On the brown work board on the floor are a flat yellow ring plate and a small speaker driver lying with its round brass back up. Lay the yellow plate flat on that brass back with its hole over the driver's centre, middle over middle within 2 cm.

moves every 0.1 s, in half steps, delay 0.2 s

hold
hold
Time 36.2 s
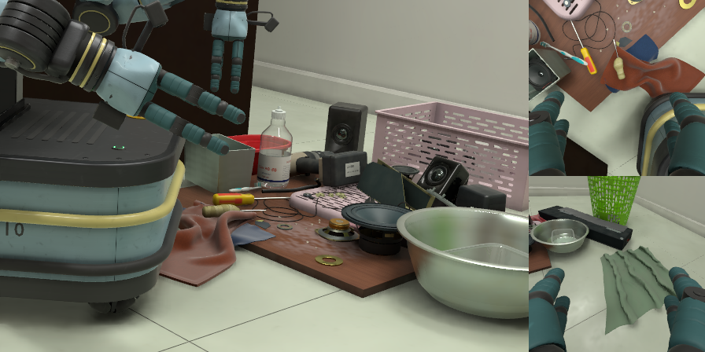C515 R489553492589542517524487404112t519434631i519566631m481566631r481434631e387535537 L486567668500600500501500400112t519566631i519434631m481434631r481566631e420539693

hold
hold
R500500500
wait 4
L503502496t500499500i500501500m500501500r500499500
L517518481501498496500t500488500i500512500m500512500r500488500e514490514
L537540464501496492500e530482529
L554560446502494488500t500489500i500511500m500511500r500489500e550476539
L561570437501492484500t500489500i500511500m500511500r500489500e559490522
L566576432501492482500t500489498i500511500m500511500r500489500e556516493
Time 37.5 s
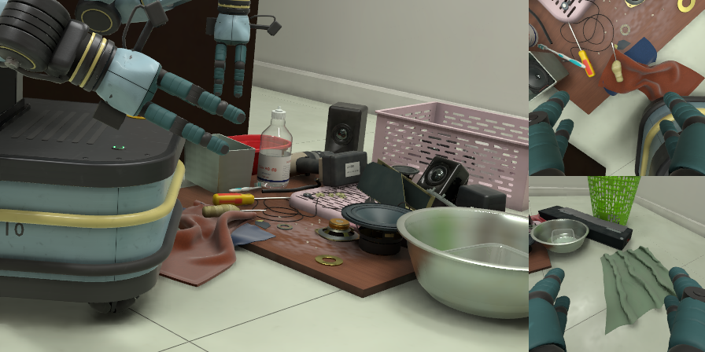C515 R489553492589542517524487404112t519434631i519566631m481566631r481434631e387535537 L490571664502600501502501400096t519555631i519444631m481444631r481556631e425537697

L568578430499492482500t500489494i500511496m500511496r500489496
L569578428499492482500t500487486i500511490m500511490r500489490
L569578426499492480500t500494491i500512486m500512486r500488486
L569578426501492480500t500495492i500505491m500505491r500495491e531548426
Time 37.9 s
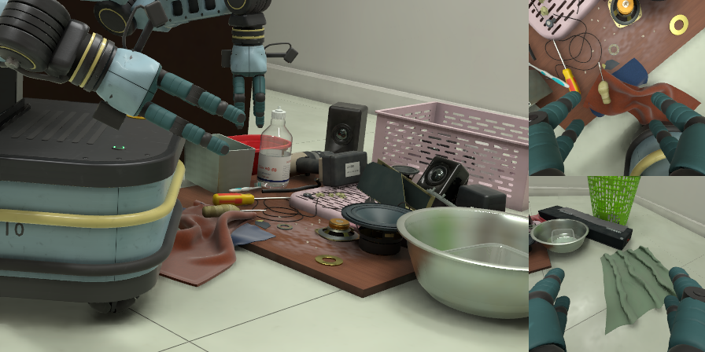C515 R490553492589542517524487404112t519434631i519566631m481566631r481434631e387535537 L502584653511599503507502400070t519542628i519456630m481456630r481544630e435542693

L569578426501494480500t500497496i500505493m500505493r500495493e529544422
L569578426501494480500t500494497i500507499m500507499r500493499
L569578426501494480500t500499500i500501499m500501499r500499499
L569578426499492480500t500500499i500500498m500500498r500500498
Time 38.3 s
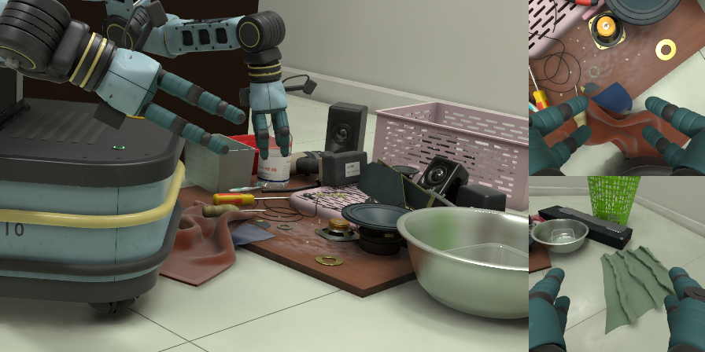C515 R489553492589542517524487404112t519434631i519566631m481566631r481434631e387535537 L514598641520598504512502401053t519534617i519465619m481465619r481535619e441550680

L569578428499492482500
L569576428499492480500t500501499
L567576428501492480500
L562570431501494482500
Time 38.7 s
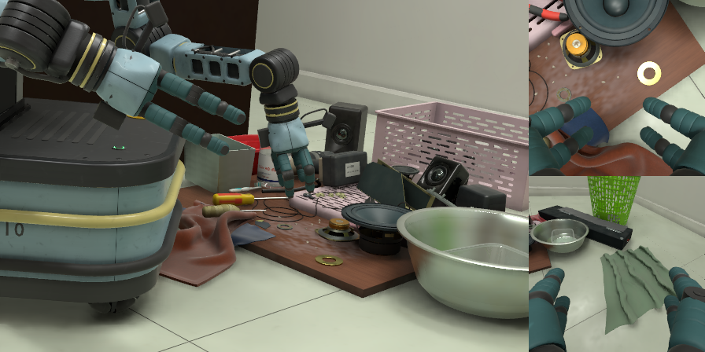C515 R490553492589542517524487404112t519434631i519566631m481566631r481434631e387535537 L526611629529595506517501401051t519533616i519466617m481466617r481534617e448554667

L555562440501494484500
L535540459
hold
L505504493
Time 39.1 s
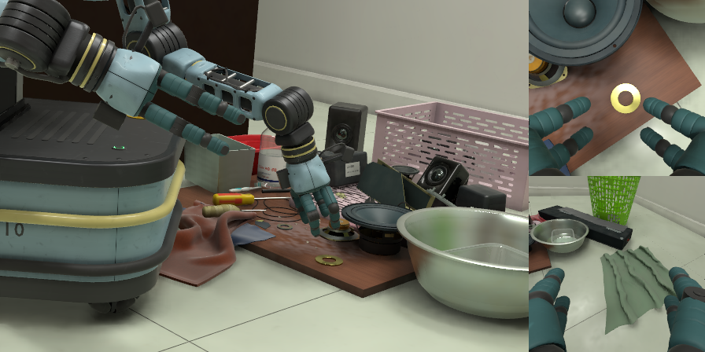C515 R490553492589542517524488404112t519434631i519566631m481566631r481434631e387535537 L536622619537593509521501402051t519533616i519467617m481467617r481533617e454554656

hold
hold
hold
L513510504
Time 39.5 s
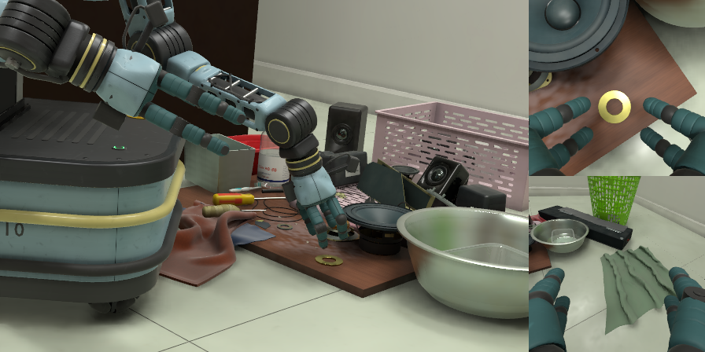C515 R490553492589542517524488404112t519434631i519566631m481566631r481434631e387535537 L538624617539592509521500402051t519533616i519467616m481467616r481533616e456554653

L525520508e527492496
L533532512
L533536512
L523538508
L513538504
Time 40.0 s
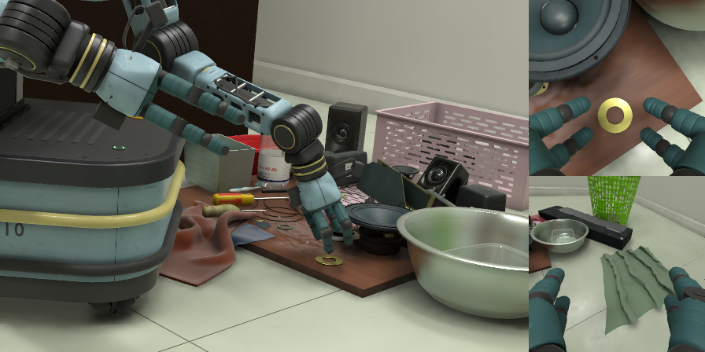C515 R490553492589542517524488404112t519434631i519566631m481566631r481434631e387535537 L542628618539592509521500402051t519533616i519467616m481467616r481533616e461552652

L504532503
L500524500
L498518502
Lm500499501r500501501
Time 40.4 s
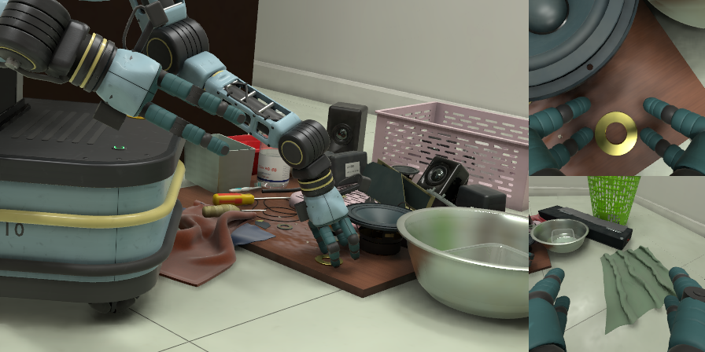C515 R489553492589542517524488404112t519434631i519566631m481566631r481434631e387535537 L545634619539591509521500402051t519533616i519467616m481467616r481533616e464551649

Lr500502501
Lm500498501
hold
Lm500498502r500503502
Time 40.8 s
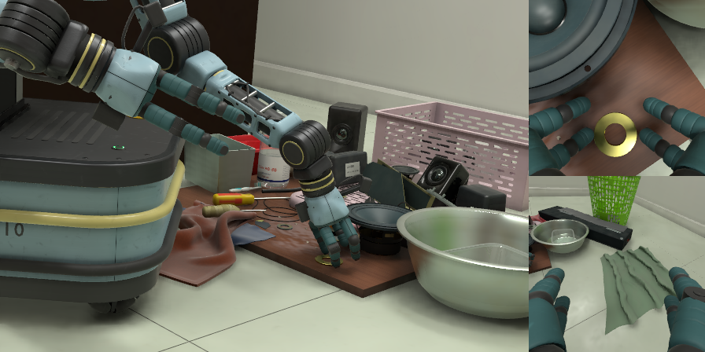C515 R489553492589541517524488404112t519434631i519566631m481566631r481434631e387535537 L545634618539592508521500402051t519533616i519467616m481468616r481532616e464551649

Lt500490493i500510493m500510494r500490494
hold
Lt500491494i500510494m500510494r500490494
Lt500500499i500502499m500503499r500497499
Lt500499499i500504498m500505498r500495498
Lt500498498i500505497m500507497r500493497
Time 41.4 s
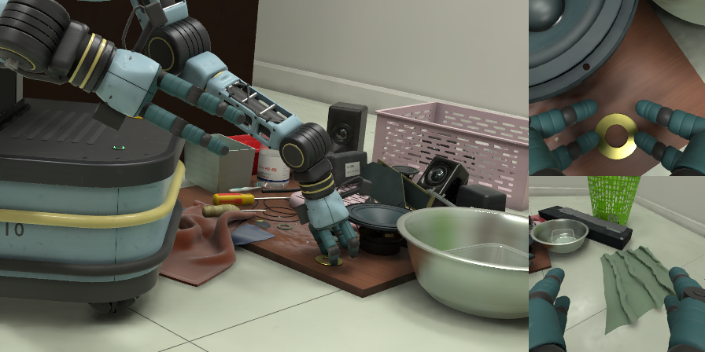C515 R489553492589542517524488404112t519434631i519566631m481566631r481434631e387535537 L545635619539592508521500402031t519524610i519476610m481474610r481525610e464551648

Lt500497498i500505497
Lt500498499
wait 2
L498502502
L498492502
L498478502
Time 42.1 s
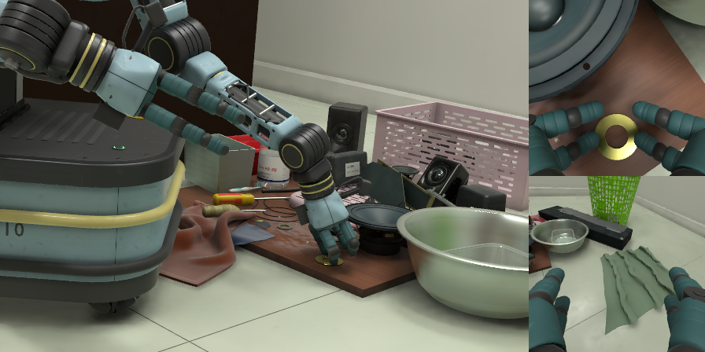C515 R489553492589542517524488404112t519434631i519566631m481566631r481434631e387535537 L545635619539592508521500402024t519521608i519481608m481474610r481526610e464551648

L498460500
L500460500
L500474500
hold
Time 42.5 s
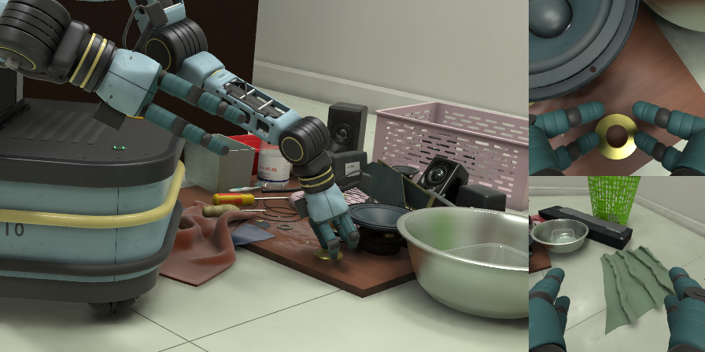C515 R490553492589542517524488404112t519434631i519566631m481566631r481434631e387535537 L545631619539592508521500402024t519521608i519481608m481474610r481526610e463551650

hold
hold
L491478507500512500500t500498499i500503498m500511495r500489495
L479460515500522500500t500496498i500506497m500514493r500486493
L476450535500534500500t500496498e466504580
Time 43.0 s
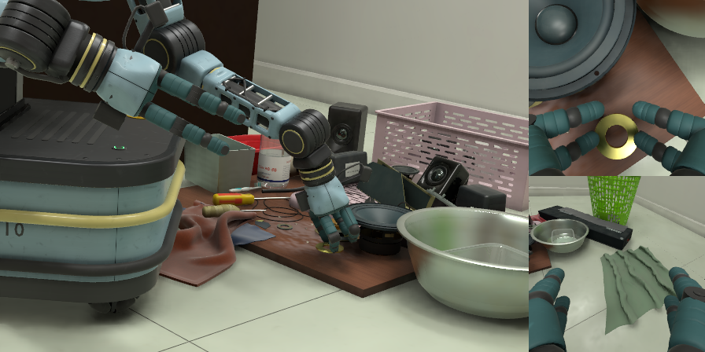C515 R490553492589542517524488404112t519434631i519566631m481566631r481434631e387535537 L544628619539592508520500402024t519521608i519481607m481474610r481525610e461552652

L481458552500542500500t500498499i500503499r500487493e472494593
L489468565500546500500t500503502i500493504m500504499r500496499e482484598
L494474572500548500500t500504502m500505498r500495498
L499482577500548500500m500506498
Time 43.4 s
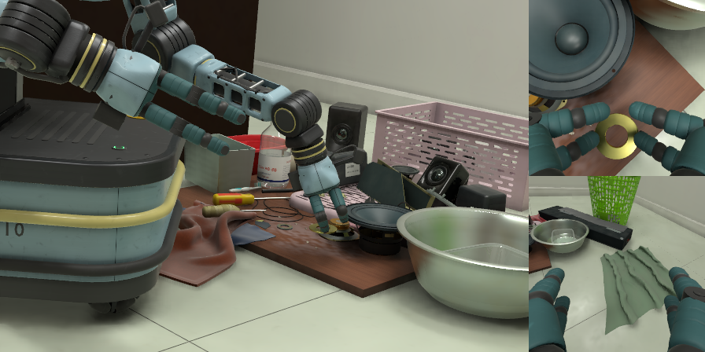C515 R490553492589542517524488404112t519434631i519566631m481566631r481434631e387535537 L541621626541591499498500400017t519519607i519485606m481474610r481525610e456552666

L501486579500548500500r500494498
L503492582498548500500m500507497r500493497
L505494580498548502500i500499500
L507500580500546502500m500508497r500492497
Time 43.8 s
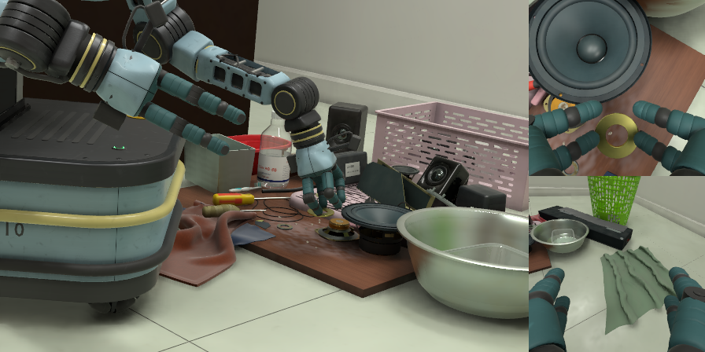C515 R490553492589542517524487404112t519434631i519566631m481566631r481434631e387535537 L541618639539591488470501405027t519522609i519479609m481475610r481526611e455547680

L511504579500546502500m500509496r500491496
L515512569500544500500
L519518556498540500500m500510496r500490495
L516516535500528500500m500511495
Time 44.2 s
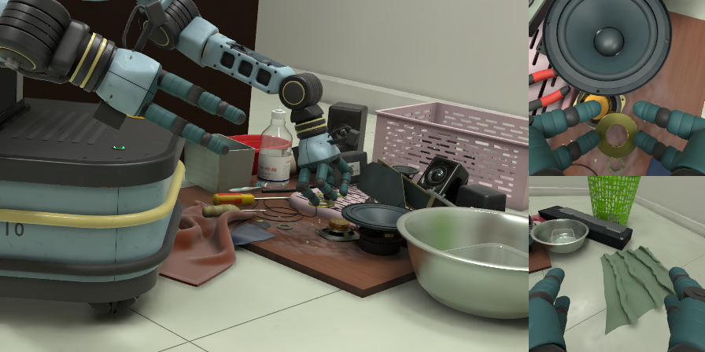C515 R490553492589542517524487404112t519434631i519566631m481566631r481434631e387535537 L542619652534592478445500416028t519522609i519478609m481475611r481526611e457541689

Lr500489494
Lm500512494r500488494
hold
Lm500513493r500487493
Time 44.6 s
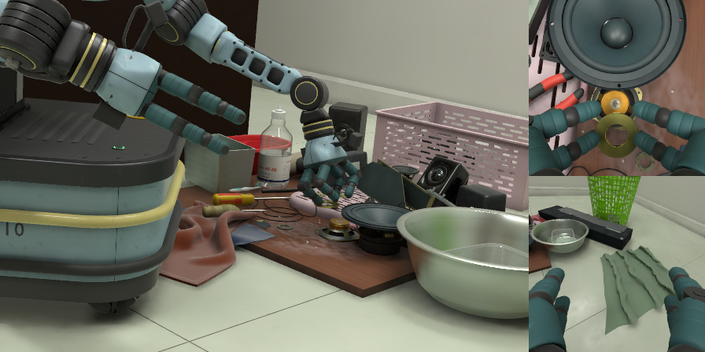C515 R490553492589542517524487404112t519434631i519566631m481566631r481434631e387535537 L544621656531592474435500424028t519522609i519478609m481475611r481526611e460540688

hold
Lm500514492r500486492
Lt500496506i500504503
Lt500494506m500512494r500488494
hold
Lt500500506i500502503
L500498502t500504506i500495503
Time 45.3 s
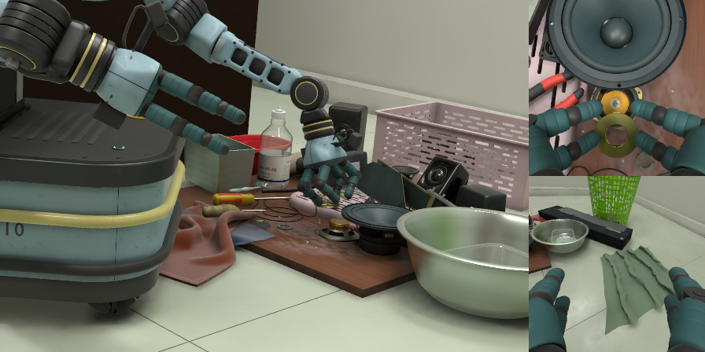C515 R490553492589542517524487404112t519434631i519566631m481566631r481434631e387535537 L544621656531592474436500424021t519518614i519481611m481475611r481526611e460540688

Lt500505506i500490503
Lt500507505i500490503m500510495r500490495
Lt500507505i500490503
Lt500507505
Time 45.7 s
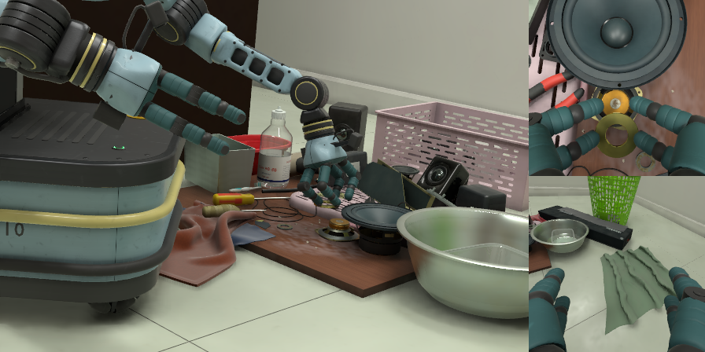C515 R490553492589542517524487404112t519434631i519566631m481566631r481434631e387535537 L544621656531592474436500424027t519521620i519478614m481475611r481526611e460540689

Lt500507504i500494502
Lt500508504i500496502
hold
hold
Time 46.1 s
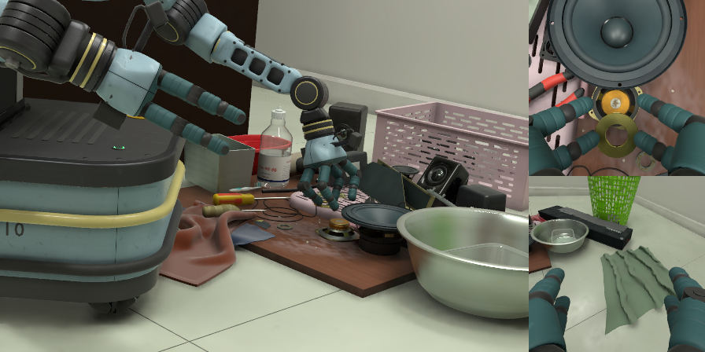C515 R490553492589542517524487404112t519434631i519566631m481566631r481434631e387535537 L544621656531592474436500424046t519530627i519468617m481475611r481526611e460540689

hold
Lt500513502i500504503
Lt500508503
Lt500508502i500504503
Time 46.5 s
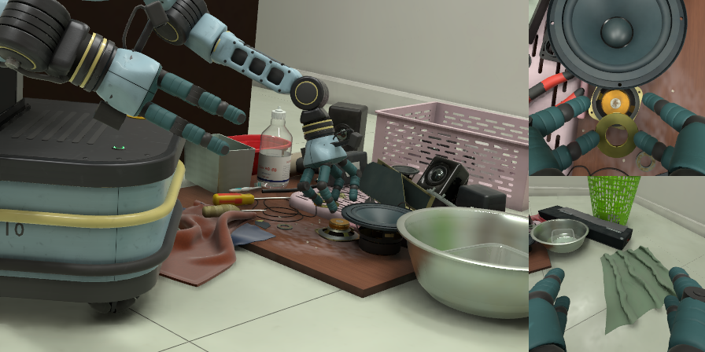C515 R490553492589542517524487404112t519434631i519566631m481566631r481434631e387535537 L544621656531592474436500424055t519537630i519466619m481475611r481526611e460540689

Lt500507502i500494502
Lt500508501i500490501
Lt500508501i500489501
Lt500509500i500492501
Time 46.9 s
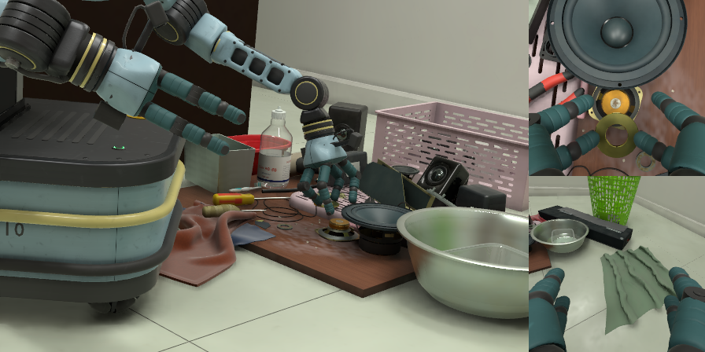C515 R490553492589542517524487404112t519434631i519566631m481566631r481434631e387535537 L544621656531592474436500424068t519549632i519465622m481475611r481526611e460540689

Lt500509500i500494501
Lt500509499i500495501
Lt500508498i500496501
hold
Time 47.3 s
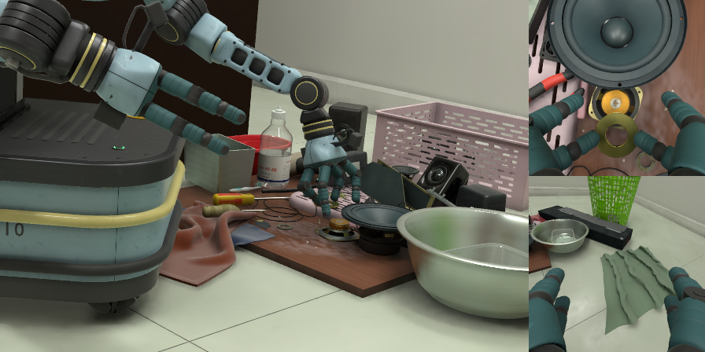C515 R490553492589542517524487404112t519434631i519566631m481566631r481434631e387535537 L544621656531592474436500424086t519559633i519457623m481475611r481526611e460540689

hold
L507508495
L514516490
L521522485
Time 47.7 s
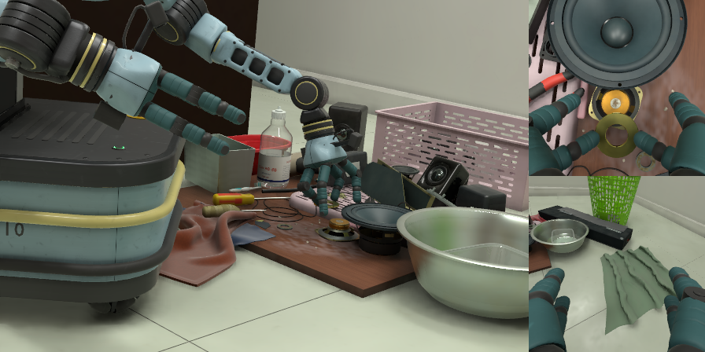C515 R490553492589542517524487404112t519434631i519566631m481566631r481434631e387535537 L544621656531592474436500424095t519565631i519454624m481475611r481526611e460540688

L523522484
L521520483
L519516485
L512514490500500498500
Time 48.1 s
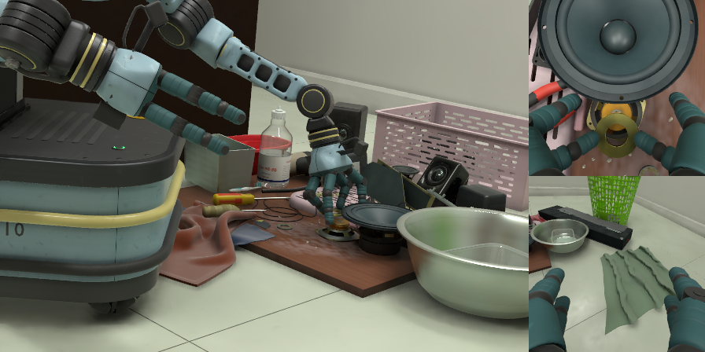C515 R490553492589542517524487404112t519434631i519566631m481566631r481434631e387535537 L547625654530592474435500424095t519565631i519454624m481475611r481526611e463541684

L507512497
L502508498
L500504500
hold
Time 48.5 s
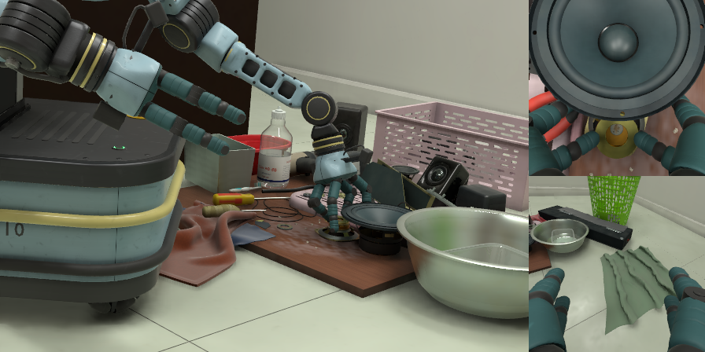C515 R490553492589542517524487404112t519434631i519566631m481566631r481434631e387535537 L549627652531591474435500424095t519565631i519454624m481475611r481526611e466542680

hold
Lt500487500i500503505m500499500r500501500
hold
Lt500488500
Lt500488499
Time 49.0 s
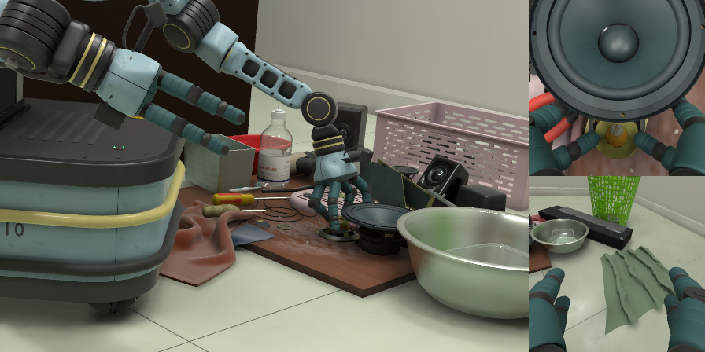C515 R490553492589542517524487404112t519434631i519566631m481566631r481434631e387535537 L550628652531591474435500424084t519556631i519455627m481474610r481526610e466542680

L498498502t500490498m500493510r500507510
L493492505m500482521r500518521
L486484510m500481521r500519521
L480476513m500489514r500511514
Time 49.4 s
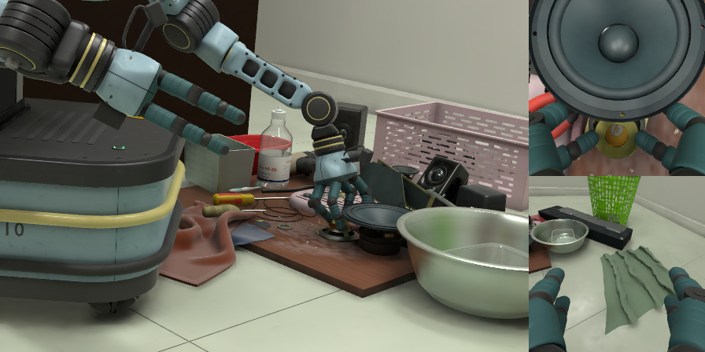C515 R490553492589542517524487404112t519434631i519566631m481566631r481434631e387535537 L549627652531591474435500424071t519544630i519457629m481472614r481528614e466542680

L473462516m500495503r500505503
L468446519m500500499r500500499e466478557
L466428521
L464414518
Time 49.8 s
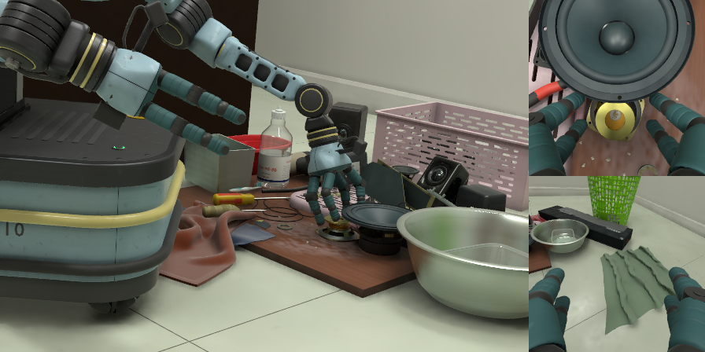C515 R490553492589542517524487404112t519434631i519566631m481566631r481434631e387535537 L545622655531591474436501423070t519543629i519457629m481456631r481544631e460540687

L465412514
L468418509
L477438506
hold
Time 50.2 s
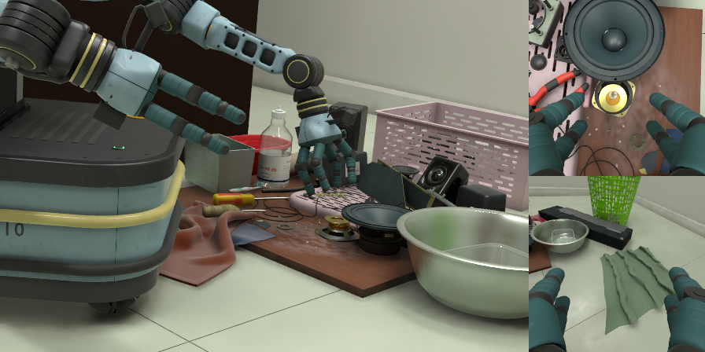C515 R490553492589542517524487404112t519434631i519566631m481566631r481434631e387535537 L540609658532591474436501423070t519543629i519457629m481457630r481543630e455535696

L496486501
hold
hold
hold
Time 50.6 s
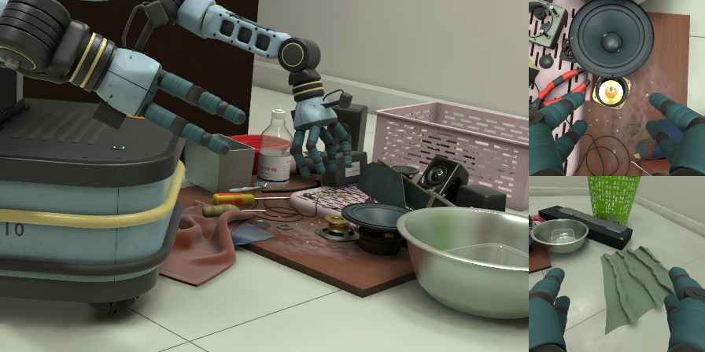C515 R490553492589542517524487404112t519434631i519566631m481566631r481434631e387535537 L538603658531591474436500424070t519543629i519457629m481457630r481543630e453532700

hold
hold
hold
hold
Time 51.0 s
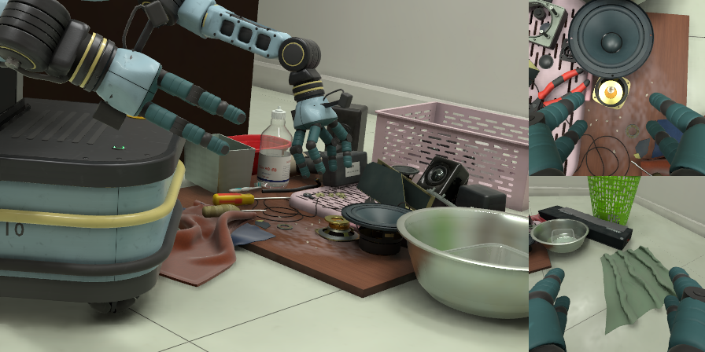C515 R490553492589542517524487404112t519434631i519566631m481566631r481434631e387535537 L538603658531591474435500424070t519543629i519457629m481457630r481543630e453532700

hold
hold
hold
hold
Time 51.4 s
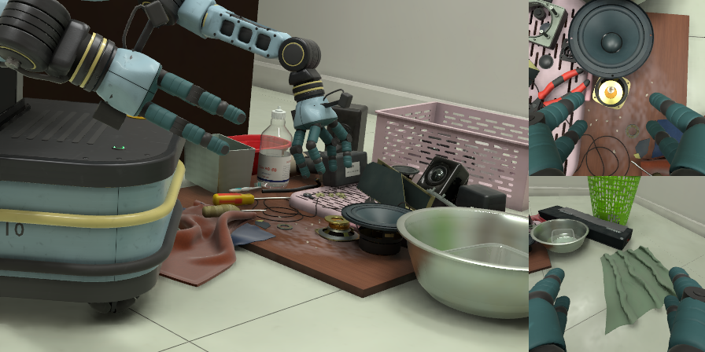C515 R490553492589542517524487404112t519434631i519566631m481566631r481434631e387535537 L538603658531591474435500424070t519543629i519457629m481457630r481543630e453532700

done
